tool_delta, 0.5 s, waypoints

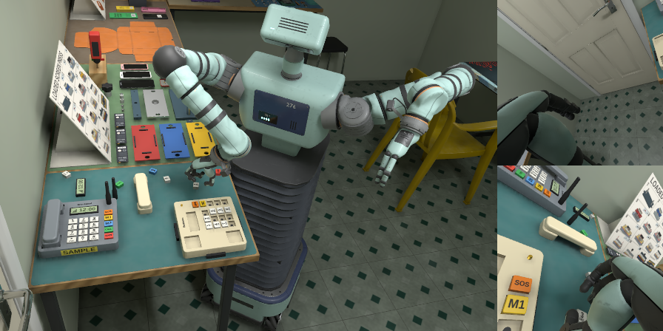R -53 864 1000, 0 100 0, -95 0 30, 15, tips 14 20 91, 14 59 92, 5 36 62. L 417 620 824, 0 100 0, 55 0 83, 81, tips 13 10 103, 18 -89 104, 3 -90 105. Base. Camera 933, 7 61 79, 99 -11 0

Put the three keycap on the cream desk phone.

R448534505500500465501t500499500i500499499m500500500 L501501500500500500500i500500500 B500500500
